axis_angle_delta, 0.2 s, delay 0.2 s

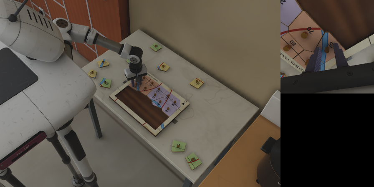R 625 51 31, 0 0 -100, -92 40 0, 30. Base. Camera -13 -636 1223, 41 42 -81, 71 -71 -1

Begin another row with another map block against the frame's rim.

position: 0.0 1.1 1.9; rotation: -0.01 0.02 -1.00 1.0
base: 0.0 0.0 0.0
